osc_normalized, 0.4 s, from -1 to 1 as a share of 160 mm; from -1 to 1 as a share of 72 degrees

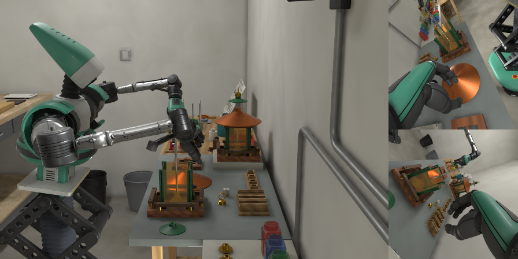R 518 -275 270, 41 35 -84, -31 92 23, 19, tips 15 30 125, 23 64 126, 6 64 125, -10 40 66, -21 40 60. L 382 371 208, -9 -2 -100, -20 98 -1, 33, tips 15 -23 125, 24 -71 125, 6 -71 125, -10 -40 66, -21 -39 59. Base. Camera 573 -1692 700, -4 97 -23, 100 4 -1

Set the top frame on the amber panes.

[0.000, 0.000, 0.000, 0.000, 0.000, 0.000, 0.60, 0.000, 0.000, 0.000, 0.000, 0.000, 0.000, 0.000, 0.000, 0.000, 0.000, 0.000, 0.000, 0.000, 0.000, 0.000, 0.198, 0.381, -0.003, -0.042, 0.120, 0.184, 0.11, -0.001, 0.023, 0.000, 0.000, -0.024, 0.000, 0.000, -0.021, 0.000, 0.000, 0.000, 0.000, 0.000, 0.000, 0.000, 0.000, 0.000, 0.000]
